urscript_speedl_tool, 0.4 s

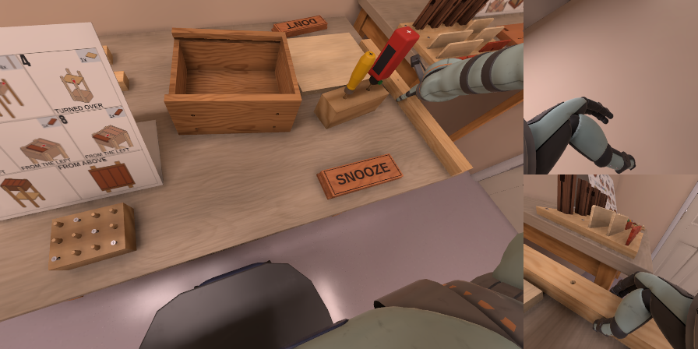R 512 445 501, -12 91 41, 95 -1 31, 34, tips 12 15 105, 16 61 105, 3 62 105. L -382 -91 238, -3 71 71, 4 71 -71, 64, tips 13 -1 104, 18 -78 105, 3 -78 106. Base. Head -19 47. Camera 1184, 9 90 42, 99 -10 0

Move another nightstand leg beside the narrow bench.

speedl(in_tool([0.000, 0.000, 0.000, 0.00, 0.00, 0.00]), a=5) # right
rq_move(148) # right
set_thumb([-0.005, -0.087, 0.030]) # right
set_index([0.000, 0.059, 0.018]) # right
set_middle([-0.002, 0.033, 0.010]) # right
speedl(in_tool([0.000, 0.000, 0.000, 0.00, 0.00, 0.00]), a=5) # left
rq_move(51) # left
set_thumb([0.000, 0.000, 0.000]) # left
set_index([0.000, 0.000, 0.000]) # left
set_middle([0.000, 0.000, 0.000]) # left
set_base([0.000, 0.000, 0.000])
set_head([0.00, 0.00])
